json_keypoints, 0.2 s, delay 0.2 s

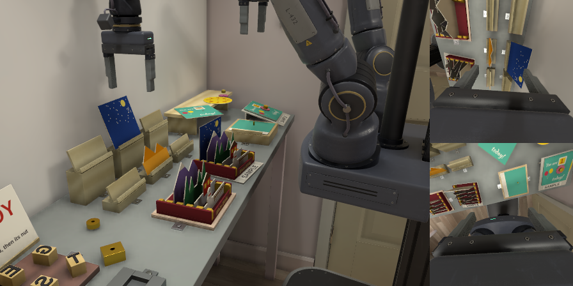R 373 -14 1151, 0 0 -100, 0 -100 0, 110. L 526 340 1035, 0 0 -100, 99 16 0, 93. Camera -55 980 1203, 45 -82 -35, -87 -49 1
{"right": {"points": [373.2, -13.4, 1270.7, 373.1, 51.5, 1150.6, 372.9, -78.5, 1150.8]}, "left": {"points": [526.8, 340.2, 1154.6, 581.8, 348.9, 1034.3, 470.7, 331.3, 1034.8]}}

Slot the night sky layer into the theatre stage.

{"right": {"points": [373.1, -13.3, 1270.6, 373.1, 51.6, 1150.6, 372.9, -78.4, 1150.7]}, "left": {"points": [559.6, 328.2, 1131.3, 615.0, 336.8, 1011.1, 503.4, 319.2, 1011.5]}}
